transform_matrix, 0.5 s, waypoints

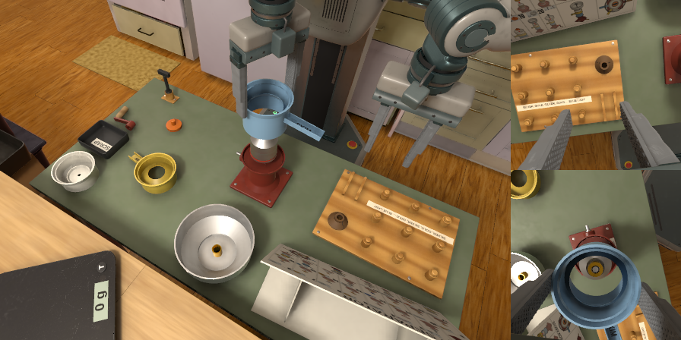R 540 60 284, 0 0 -100, -91 42 0, 106. L 511 311 246, 0 0 -100, 1 -100 0, 63. Base. Camera 970 275 716, -51 -28 -82, -50 87 2
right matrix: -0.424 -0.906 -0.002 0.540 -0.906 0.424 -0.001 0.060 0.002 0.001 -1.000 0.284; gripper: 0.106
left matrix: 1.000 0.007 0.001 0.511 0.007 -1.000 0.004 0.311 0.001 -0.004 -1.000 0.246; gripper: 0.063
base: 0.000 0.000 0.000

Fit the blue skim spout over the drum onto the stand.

right matrix: -0.424 -0.906 0.009 0.541 -0.906 0.424 0.002 0.061 -0.006 -0.007 -1.000 0.215; gripper: 0.099
